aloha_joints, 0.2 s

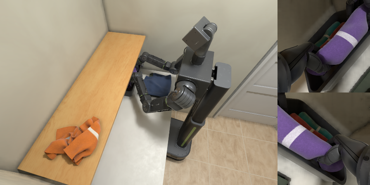R joints 15 16 -1 91 24 -67 -4, 566 -255 102, 3 9 -100, 99 12 4, 21, tips 13 21 105, 18 55 106, 4 54 105, -11 49 102, -23 50 92. L joints 34 -1 -53 77 1 -68 49, 545 -84 102, 3 -9 -100, -99 14 -4, 22, tips 14 -19 105, 18 -54 105, 3 -54 105, -11 -53 102, -23 -49 92. Torso joints 841. Base. Camera 124 687 1134, 23 -54 -81, -93 -36 -3
[0.586, -0.020, -0.921, 1.344, 0.011, -1.182, 0.856, 0.27, 0.014, -0.019, 0.105, 0.018, -0.054, 0.105, 0.003, -0.054, 0.105, -0.011, -0.053, 0.102, -0.023, -0.049, 0.092, 0.267, 0.275, -0.024, 1.584, 0.419, -1.169, -0.073, 0.26, 0.013, 0.021, 0.105, 0.018, 0.055, 0.106, 0.004, 0.054, 0.105, -0.011, 0.049, 0.102, -0.023, 0.050, 0.092, 0.841, 0.000, 0.000, 0.000]

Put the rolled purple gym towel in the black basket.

[0.629, -0.025, -0.957, 1.236, 0.097, -1.142, 0.858, 0.09, 0.013, -0.023, 0.104, 0.018, -0.052, 0.105, 0.003, -0.053, 0.105, -0.011, -0.053, 0.103, -0.023, -0.049, 0.092, 0.303, 0.269, -0.048, 1.487, 0.412, -1.170, -0.088, 0.07, 0.012, 0.024, 0.104, 0.018, 0.054, 0.105, 0.004, 0.054, 0.105, -0.011, 0.048, 0.102, -0.023, 0.050, 0.092, 0.840, 0.000, 0.000, 0.000]
